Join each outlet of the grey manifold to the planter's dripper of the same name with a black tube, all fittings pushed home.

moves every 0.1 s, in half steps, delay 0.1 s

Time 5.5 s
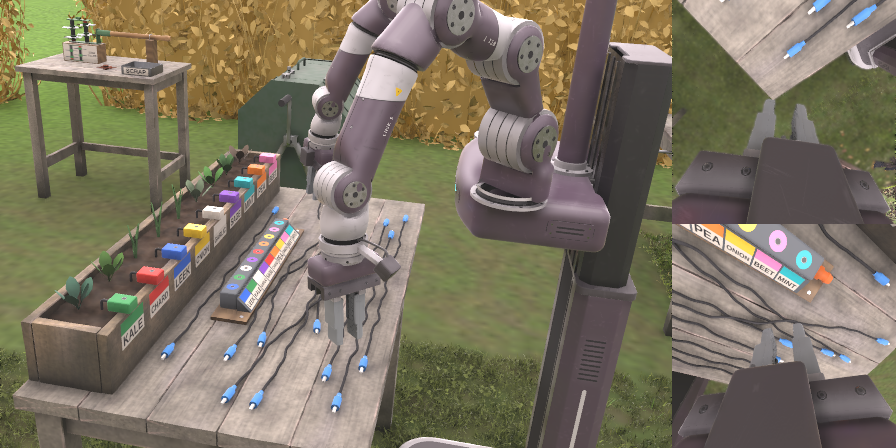C523 R493647639491599512448485584023e535530627 L507638470506600495587497549023e536522495

R471504572512468502500 L411514554494536504500
R471504572512468502500 L411514554494534506500
R469504570514468503500 L410514553495534509500
R470504568515470501500 L409516555494532511500
R473506565515470501500 L409518555492530510500
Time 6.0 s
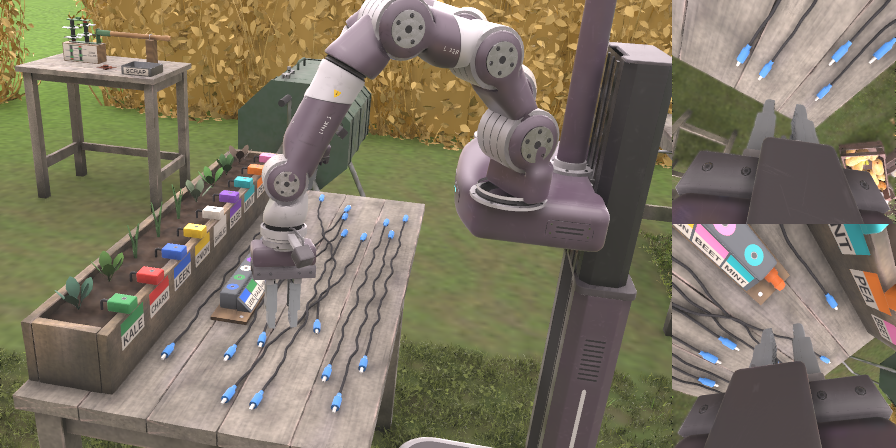C523 R484648659485597519426477563023e533535637 L482643485499599488598503518023e523529506

R472508562515468501500 L409518555492528512500
R472510562515470501500 L407520555493528514500
R473512560515470499500 L407522555495526515500
R472516556515470499500 L410526553495524515500
R474522550515472499500 L410530551492522516500
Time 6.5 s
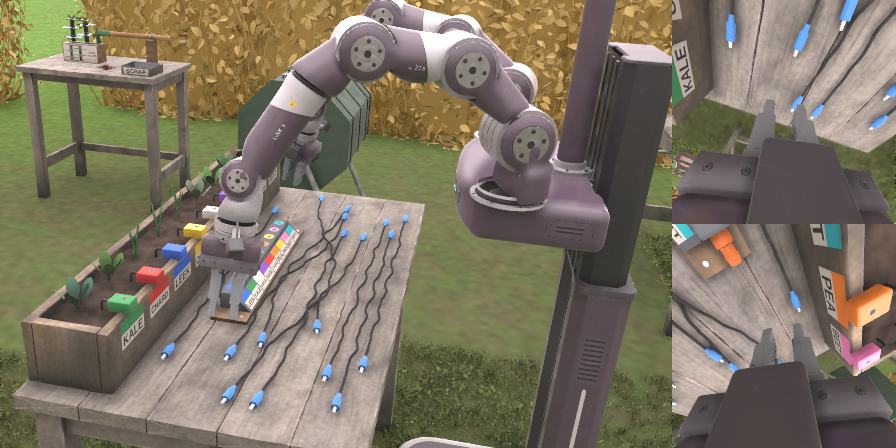C523 R476652677479594527410471532023e530544646 L454650502484597482598515489023e510543519

R475530540513474498500 L419538544492518516500
R480540527509482499500 L436548533495514515500
R485546514506488500500 L454556522498510512500
R490548505 L473558512
R493544502 L487552502
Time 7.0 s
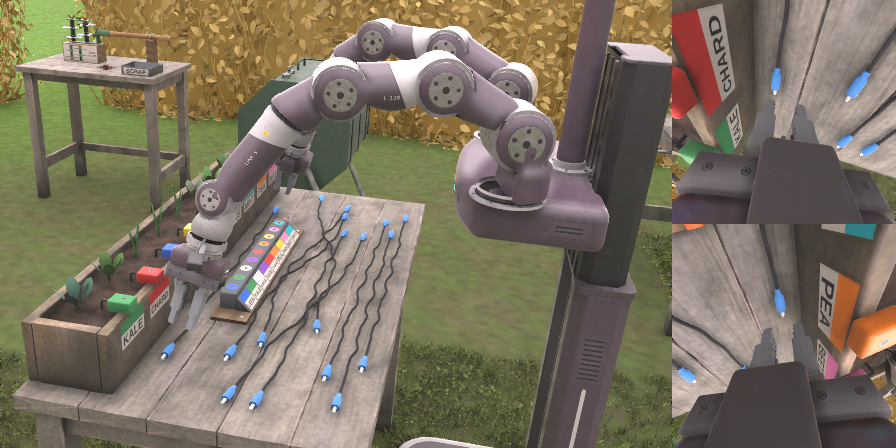C523 R471664684477592530406471516023e527557650 L438664511472594480595523477023e504560525

R494532500500500500500 L494536500
R496518499 L496520499
R501506498 L501508498499500502500
R503500499
hold
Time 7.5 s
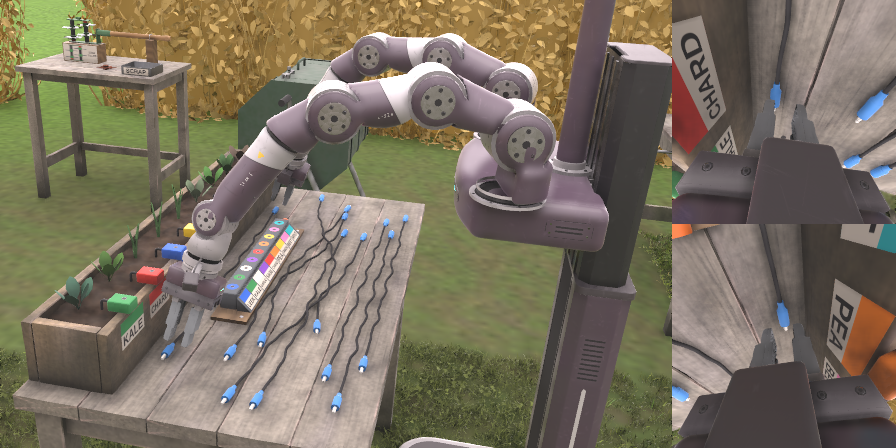C523 R469669684477592530406471516023e526563650 L437669511472594480594524477023e503566525

hold
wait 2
R504496499
R505496498 L504496499
hold
hold
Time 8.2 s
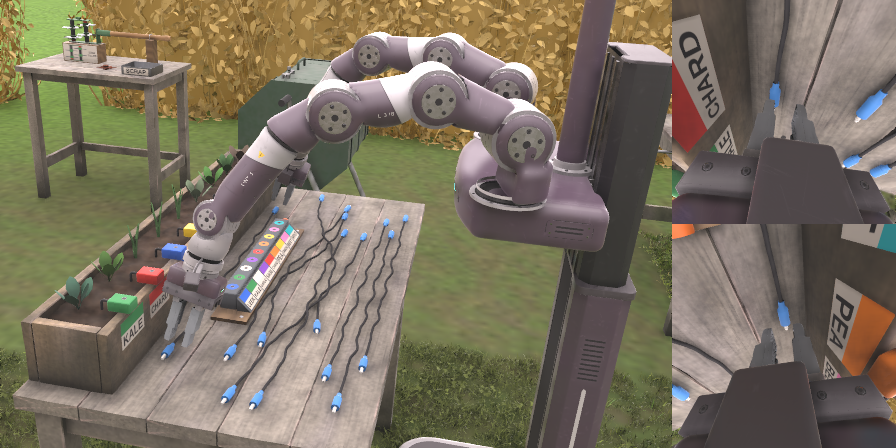C523 R470669684477592530406471516023e526562650 L437669510471594480594524477023e503566525

hold
R498508499500502500500 L491502501501496504500
R494516498 L483510500502494507500
R490524499500502500500 L482518502502494507500
R489526501 L482520502502496507500
R494522500 L489518501501498504500
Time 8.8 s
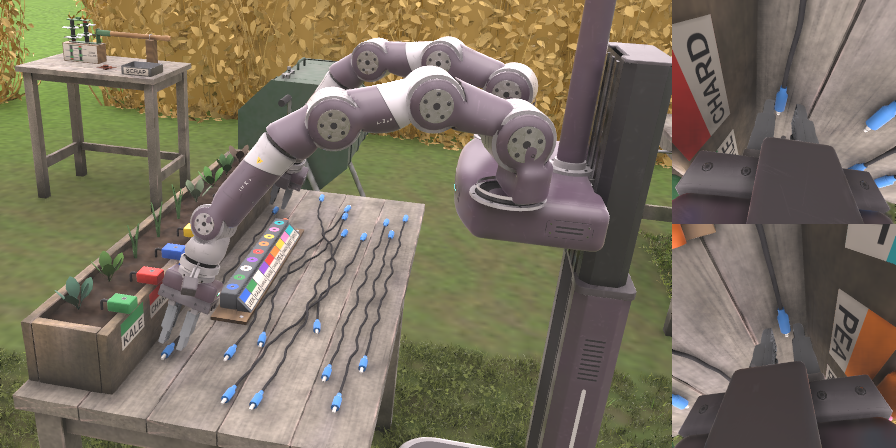C523 R468673684477593530406471517023e525567649 L434672511469593480594528481023e502570525

R498514499 L497512501
R500504500501502503500 L502504501
L502502501
R500502500500500500500
hold
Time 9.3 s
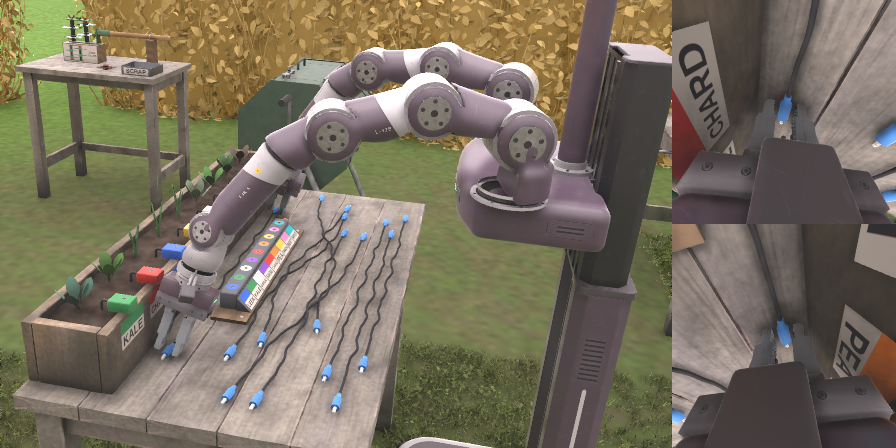C523 R467676684477592531406470518023e524571649 L432674511467592480594530482023e502574525

hold
R500502500499500502484 L502502501500500500484
hold
hold
hold
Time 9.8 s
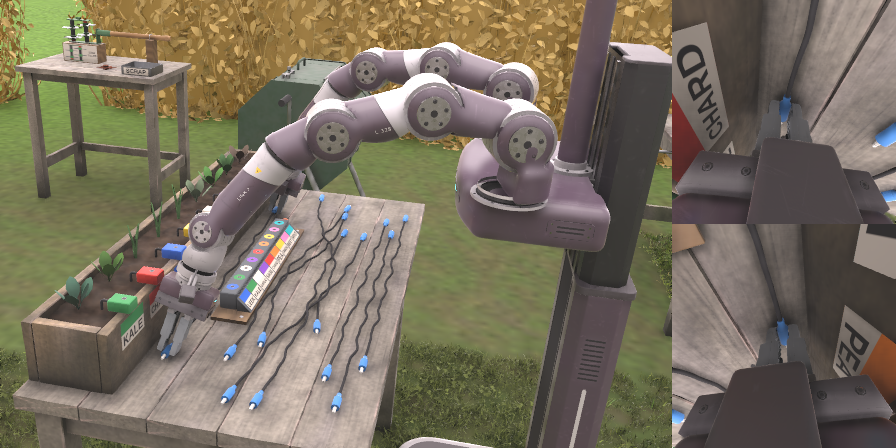C523 R467676684477592531406471518012e524571649 L432675511467592480594529482012e502574525

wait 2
R503496499 L502496501
R507492498 L506492500
R522490493 L522488499
R538490488 L539490499
R547496487 L547494497
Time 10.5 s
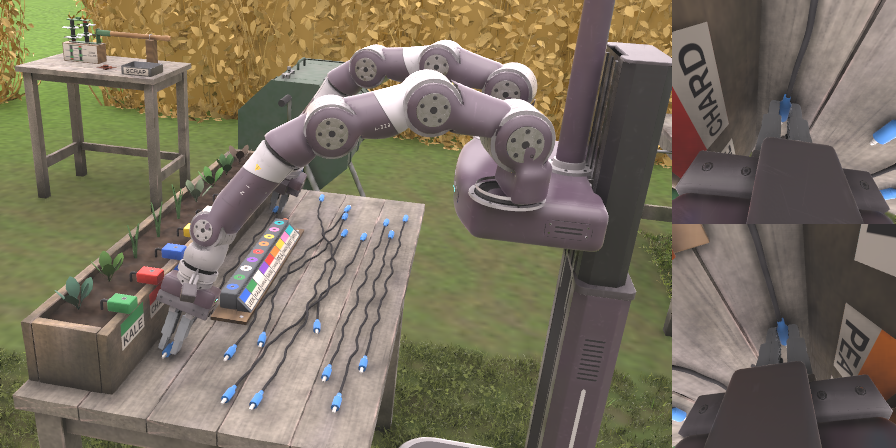C523 R468675683477592531406470518012e525568649 L434674511467592480594529482012e503571525

R546502489 L546500495
R530506492 L532506494
R515508494 L516508497
R505504498
R503500499500500500511 L502500501500500500511
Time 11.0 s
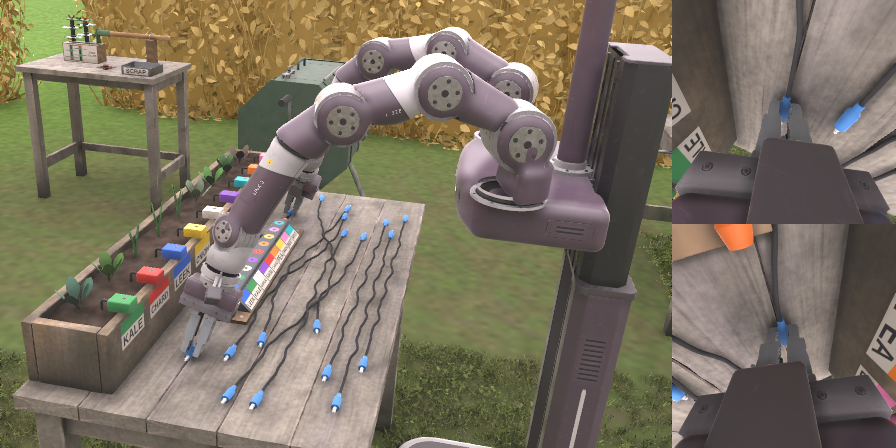C523 R477676681477592531406470518012e528565649 L443675510467592480594529482012e506567524

hold
hold
hold
hold
R504494499 L504492499
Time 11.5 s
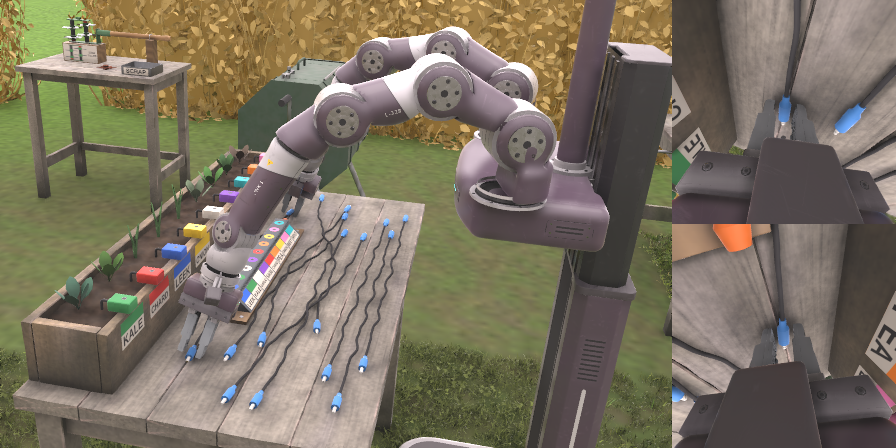C523 R477676681477592531406470518023e528565649 L442675510467592480594530482023e506567524

R504486499501500498500 L504486499498500499500
R502482501508502494500 L503482499490498499500
R504484499516504491500 L503484499482496496500
R504488499521506488500 L500486500477496494500
R503492499524506487500 L503490499472496495500
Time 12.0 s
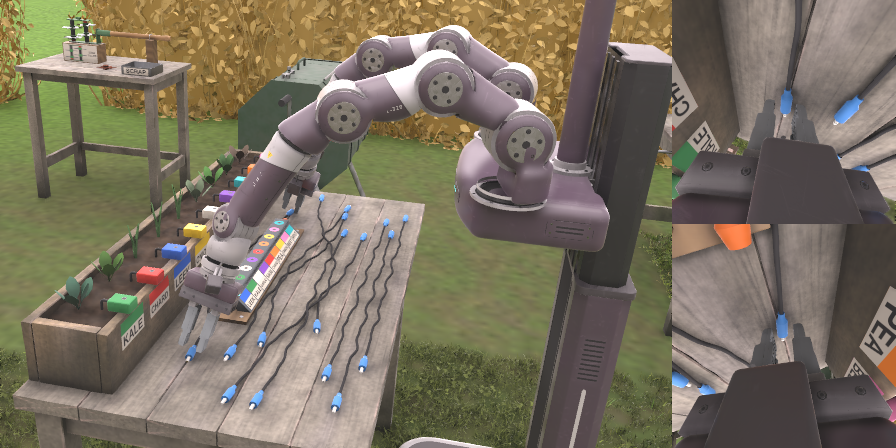C523 R477672681482590539405474518023e527564646 L443671510470591471595526481023e506566527

R503492499526506486500 L503492499468494495500
R504492499527506484500 L503492499468494495500
R503492499526506486500 L503492499470494496500
R503492499526506486500 L504492499470494494500
R503492499521506488500 L504492501476496496500
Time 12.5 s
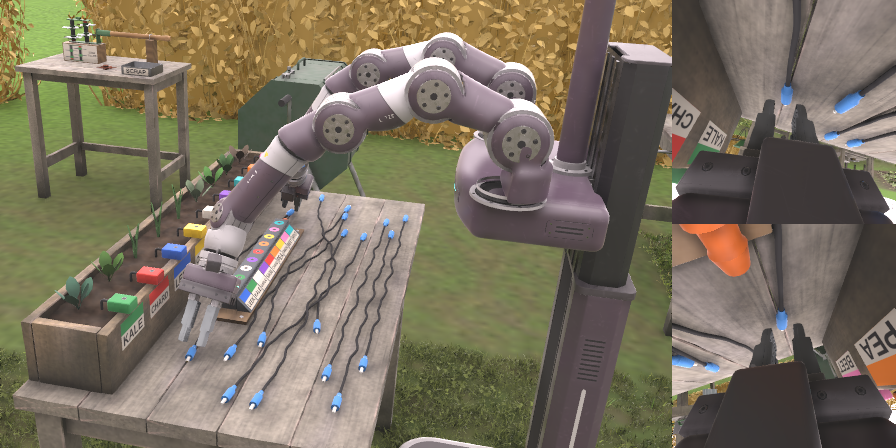C523 R478671681499578562403484518023e523572636 L443669510478579442597513481023e506576537

R505494498515504493500 L502494501482498498500
L503496499490498499500
R503498499503500499500
hold
R502498501
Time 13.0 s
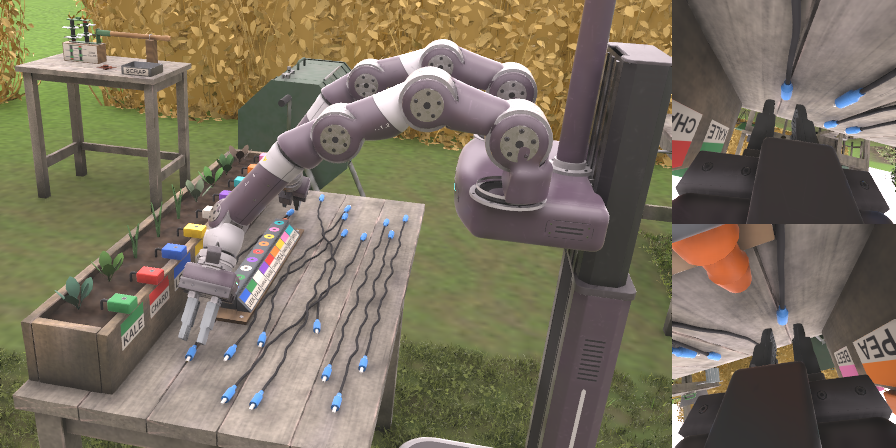C523 R478670680503574568403486519023e522575633 L443669510480574436598511481023e506579540

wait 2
R502500501499504504500 L504500501501496504500
R502502501496510505500 L504502501501492509500
R500506500494516506500 L502504501502488511500
R499510502492518506500 L502508501502486513500
R499514502494512504500 L500514500501490509500
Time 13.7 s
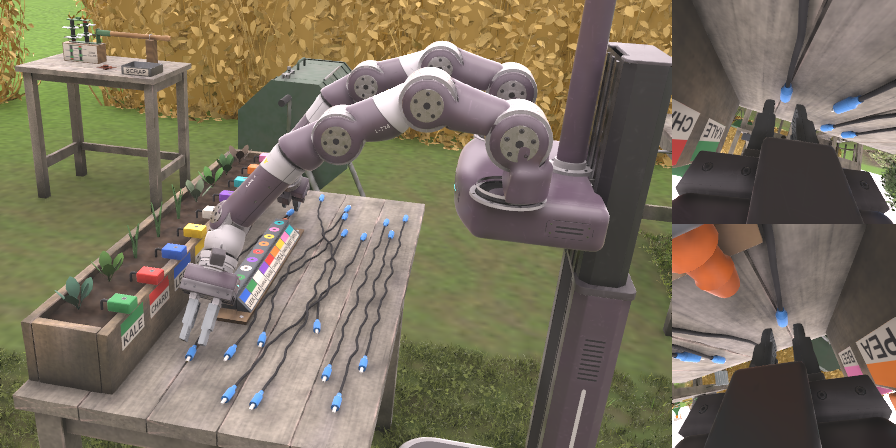C523 R478671680505576565405484526023e522577634 L443670510479573435598516487023e506580540

R499516502 L500516500501496504500
R500514500499502502500 L501514498
R500508500 L501508498
R502504501 L500504500
hold
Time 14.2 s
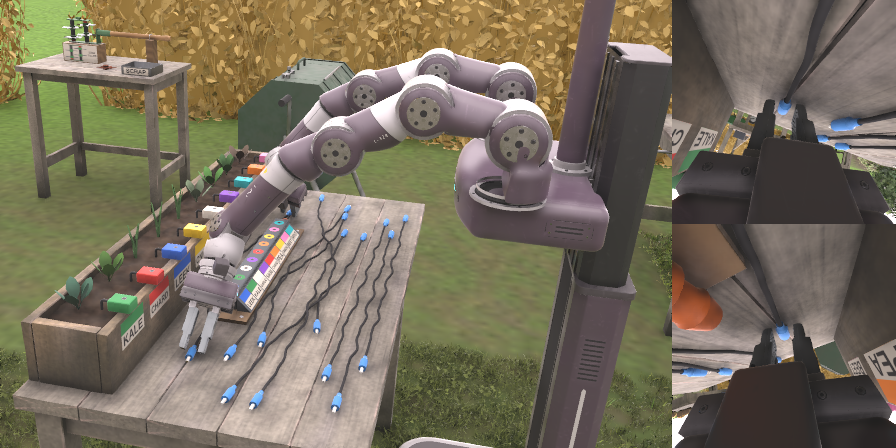C523 R477675681507578563407483532023e522582635 L443674510479573435598520492023e506585540

L502500501
hold
R502500501500500500484 L502500501500500500483
hold
hold
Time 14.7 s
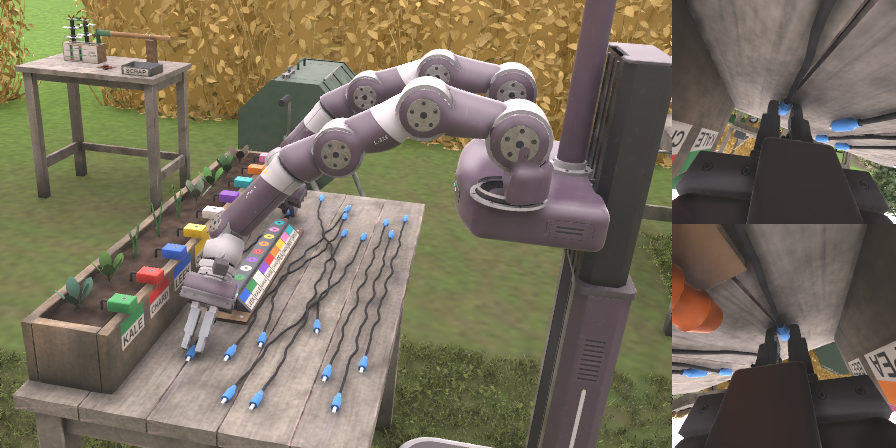C523 R477675681507577563407483532012e522582635 L443674510479573434598520492012e506586540

hold
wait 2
R504492499 L504492499
R507482498 L507482498
R511468498497500501500 L510464497501498503500
R514458496495502502500 L516450497505498504500
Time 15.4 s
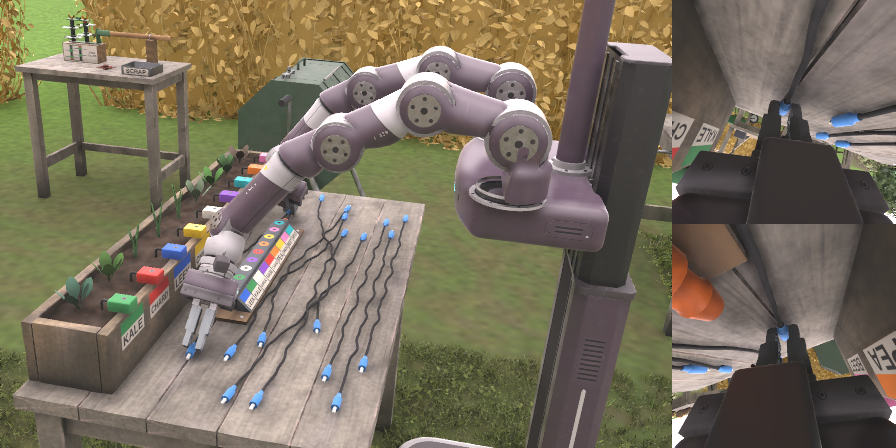C523 R478673681507578563407482532012e522580635 L443671510479573435597521492012e506584540

R517452495491508507500 L519438500513496506500
R517450493485512514500 L520432505520490509500
R516450491481514519500 L519428513526488511500
R515452488478518520500 L515428518529490514500
R512454485478518522500 L510432525530490517500
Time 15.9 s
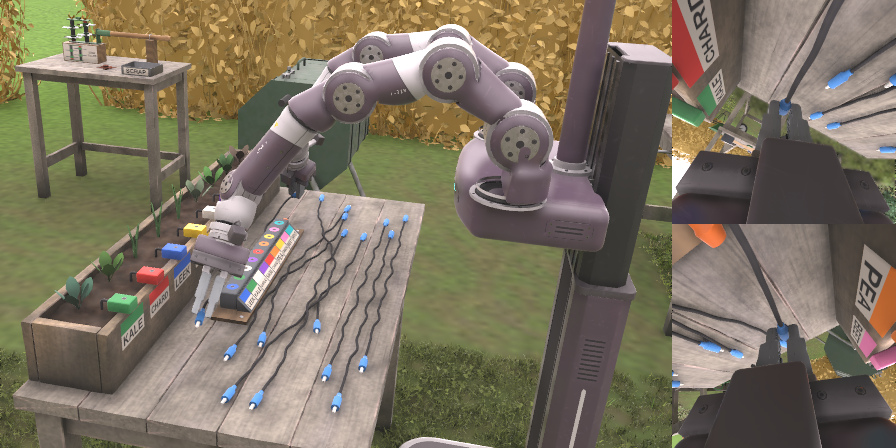C523 R481660679502585552413476543012e525561638 L448654512475581446595531502012e510561538

R510454482477518524500 L508436530530490519500
R508456477477516524500 L505440535529490521500
R507456473479516524500 L501442540529492521500
R505458468479518524500 L498446544531494519500
R502462465479518524500 L496450547531494519500
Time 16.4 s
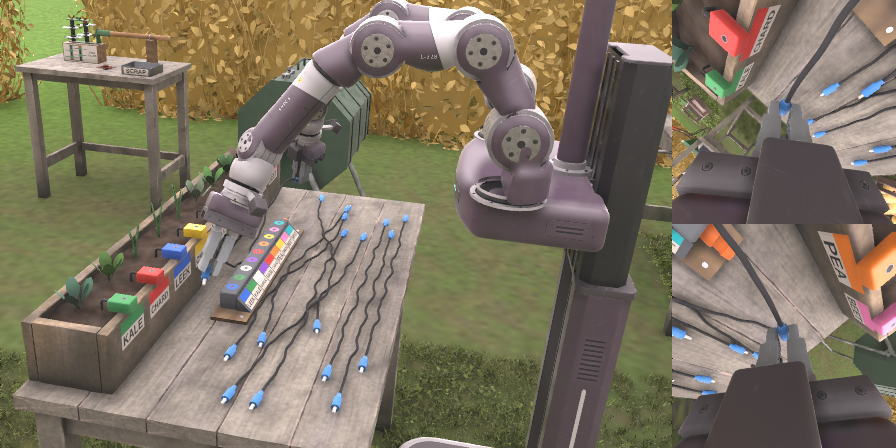C523 R483648673488593534428469562012e532542640 L449637521462587467587545520012e520541535

R500464462479516524500 L496454549531494519500
R499466460478516526500 L493456551531494519500
R499468455478516526500 L492458554532496517500
R498472451478516526500 L491460556532496517500
R493474447478516526500 L490464558533496516500
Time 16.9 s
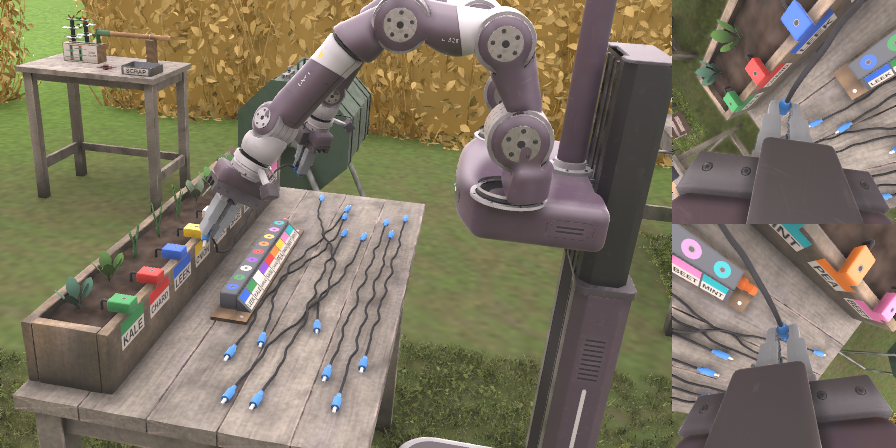C523 R483639661470593519447467578012e540530639 L447626535448585490577551538012e528531535

R492478444478514526500 L490468560535498516500
R489482441478514526500 L485470561535498514500
R488486437478516526500 L485474562534498512500
R488492432476514526500 L484482564535500510500
R486496432476514526500 L485486567537502509500
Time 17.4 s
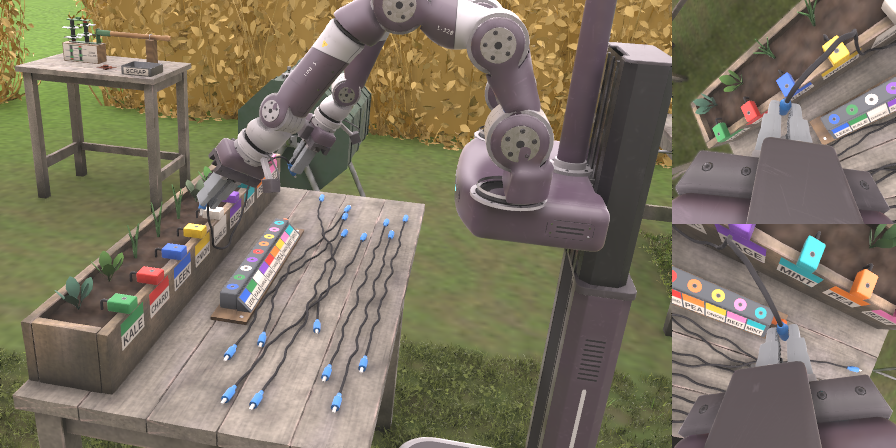C523 R480634646450586507468474591012e542523635 L442618552437577514569546556012e527524536

R483504428477514524500 L485492567537502504500
R481512428477514524500 L486500565537504498500
R478526429476516526500e462542470 L485512561536504493500e480512504
R479540433478516526500 L485524554534504488500
R480556447481518525500 L484536545531504483500
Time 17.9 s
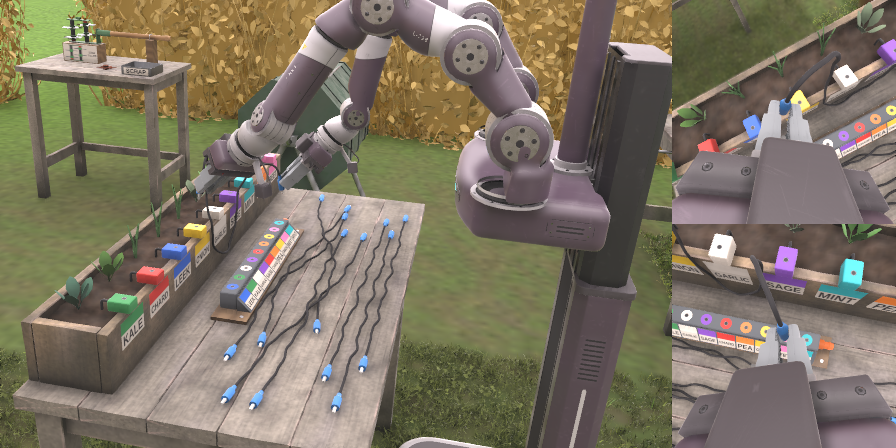C523 R475638627432573499486489598012e537528627 L438618570438568540570524567012e519525539

R482564460482518521500 L488546534527502482500
R490564475488516517500 L495552521520502484500
R496558488492512512500 L498550512515500488500
R498542495 L501536504
R500524500 L501520503
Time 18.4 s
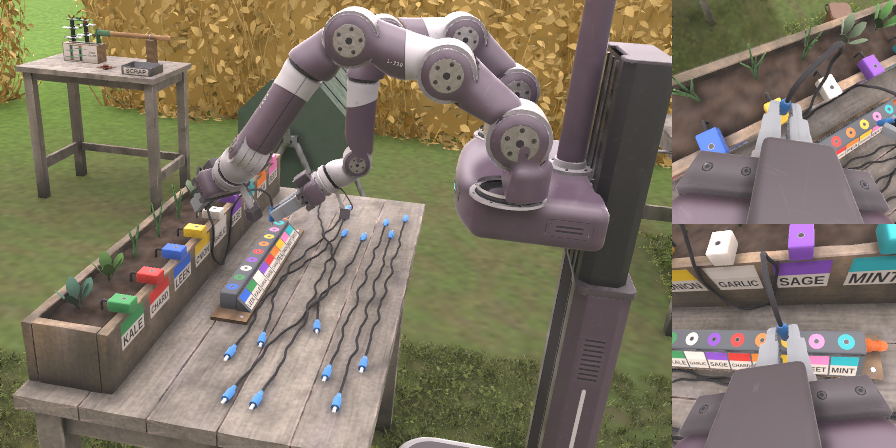C523 R471656619421562501502500600012e527551619 L435632576449566554573500568012e508540539

R502510501499500502500 L502510501500500500500
hold
hold
hold
R499508502 L500498500
R497514501 L497500501
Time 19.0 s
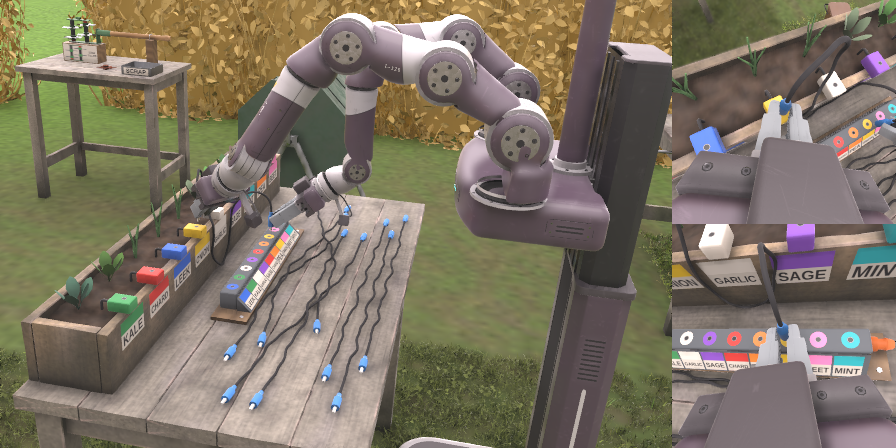C523 R471657619421561501502500600012e526553619 L435634577449567554573500568012e508541539

R497510501 L497504501
L497508501
R502504501 L500510500
R502510501 L503512499
R502514501501500498500 L503514499
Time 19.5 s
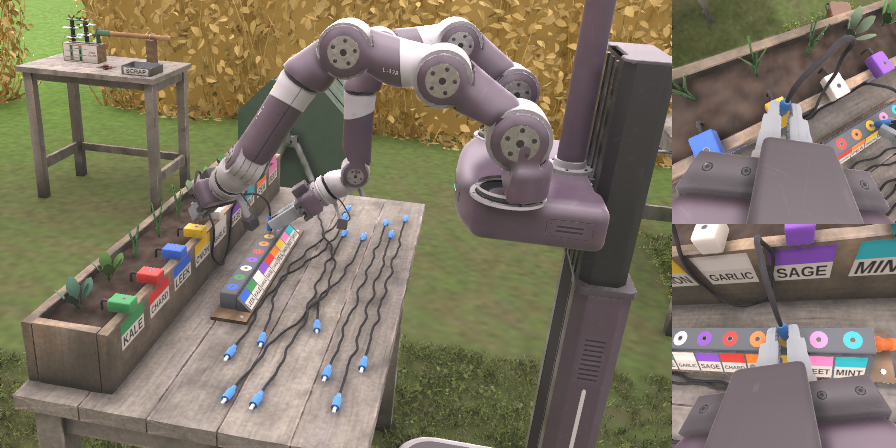C523 R470660620421561501502500600012e525557620 L434636577449567554573500568012e507544539

R503514499 L502514501498500499500
R504510499501500498500 L503508499
hold
L503506499499500497500
hold
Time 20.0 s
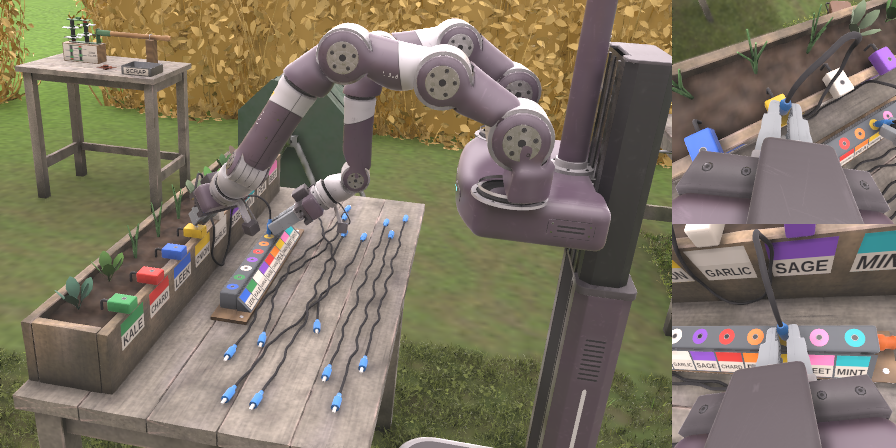C523 R470662620421561501502500600012e525558619 L434638577449566554573500568012e506545539

hold
R502504501 L504514499
L504524499498500495500
R502506501 L504528499496500494500
L507532498
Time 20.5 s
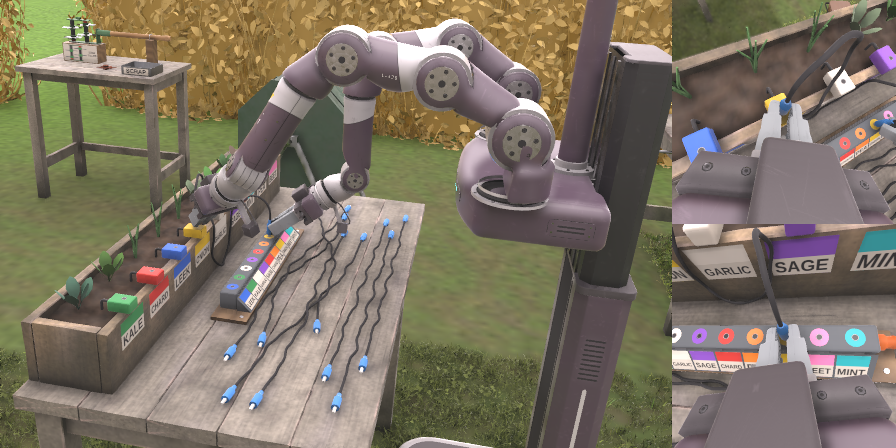C523 R470662620421561501501500600012e525558620 L434639577450567555573499568012e505547539

R502512501499500496500 L507534498494498494500
R504516501500500494500 L507534498494500492500
R504520501 L507532498494500492500
R506526502501500492500 L507534498
R506528502
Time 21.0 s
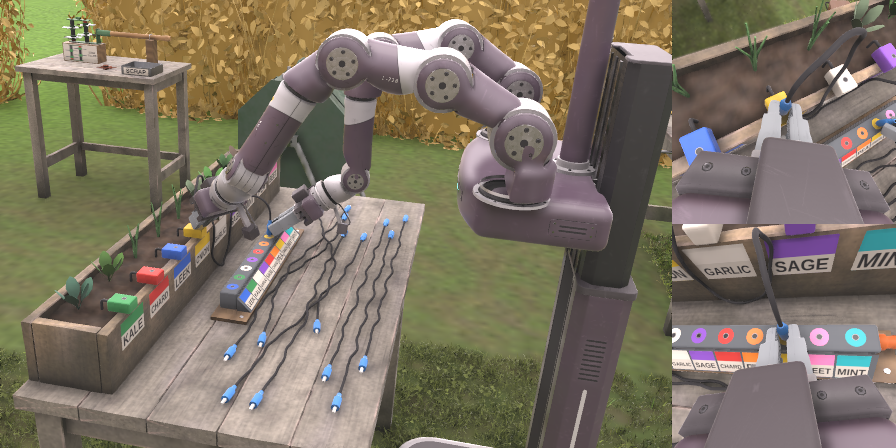C523 R470663620420561501501500600012e525560620 L434640577449566555573500568012e505548539

R506530500499500489500 L505532498
R508530501 L504522499496500494500
R508530501 L502510501497500497500
L500500500499500497500
L500494500
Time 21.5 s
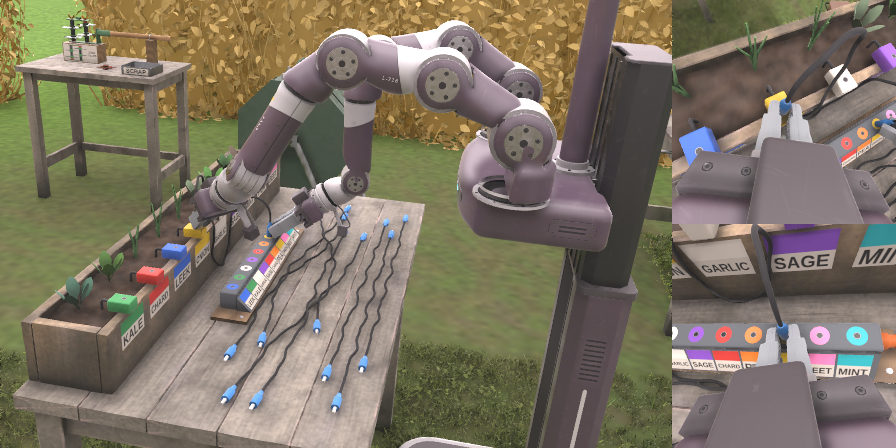C523 R470664620420561501501500600012e524560620 L434640577449566555573500568012e505548539

R508518501 L500492500500500500500
R506510500500500494500
R504502499501500498500
R503494499500500500500
hold
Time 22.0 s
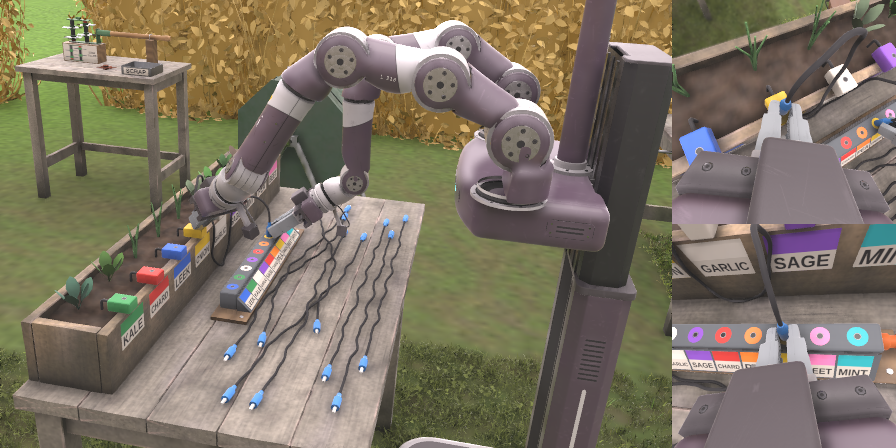C523 R470664620421561501501500600012e525560620 L434640577450567555573500568012e506547539

R503492499
hold
hold
R503492499499500502511 L500492500501500503511
hold
